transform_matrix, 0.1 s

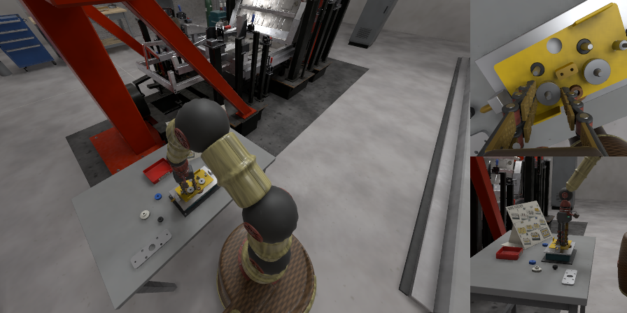R 528 39 106, 0 1 -100, -34 -94 0, 38. Base. Camera 35 141 923, 47 -42 -77, -66 -75 0
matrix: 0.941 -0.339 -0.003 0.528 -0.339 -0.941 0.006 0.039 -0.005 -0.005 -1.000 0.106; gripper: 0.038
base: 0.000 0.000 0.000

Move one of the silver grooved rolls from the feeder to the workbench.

matrix: 0.941 -0.340 -0.001 0.529 -0.339 -0.941 0.007 0.039 -0.004 -0.006 -1.000 0.123; gripper: 0.028
